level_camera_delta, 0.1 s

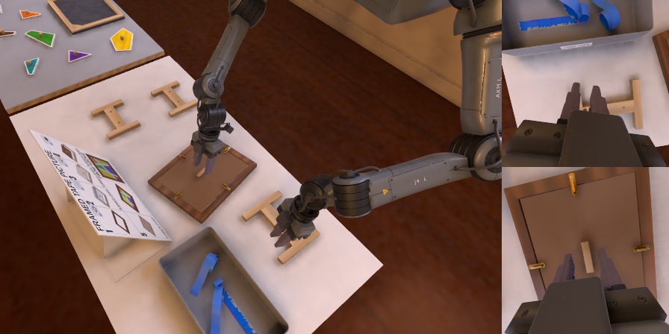R -125 900 666, -19 95 -25, -79 0 61, 41. L 111 811 364, -35 93 -13, -35 1 94, 20. Base. Camera 960, 4 80 59, 100 -4 0

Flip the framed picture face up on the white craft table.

R500506501500500500500 L500500500 B500500500
